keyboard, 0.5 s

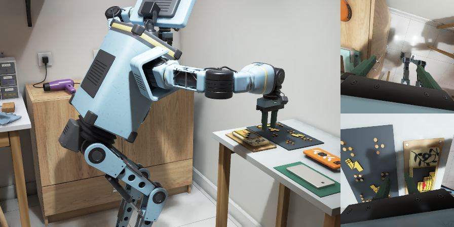R 402 531 1480, 0 100 -1, -84 0 -54, 38. L -29 347 2171, 0 100 0, 43 0 -90, 110. Base. Camera 590, 0 31 95, 100 0 0

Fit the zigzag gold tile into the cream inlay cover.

R> d97 f5 w21 q9
